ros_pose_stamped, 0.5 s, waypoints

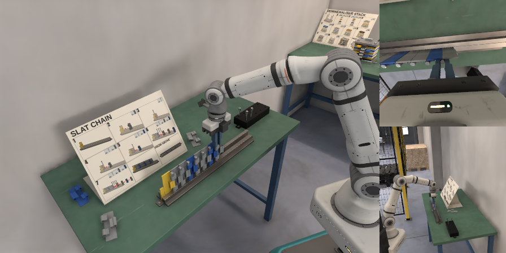R 471 -336 125, 0 0 -100, -90 -43 0, 11. Base. Camera 766 409 782, -20 -79 -58, -96 29 -6
pose: {position: {x: 0.4708, y: -0.3363, z: 0.1245}, orientation: {x: 0.846, y: -0.533, z: 0.001, w: 0.001}}
gripper: {position: 0.0107}
base: {forward: 0.0000, left: 0.0000, turn_left: 0.000}

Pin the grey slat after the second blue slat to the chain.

pose: {position: {x: 0.4708, y: -0.3363, z: 0.1205}, orientation: {x: 0.848, y: -0.529, z: 0.000, w: 0.003}}
gripper: {position: 0.0227}
base: {forward: 0.0000, left: 0.0000, turn_left: 0.001}
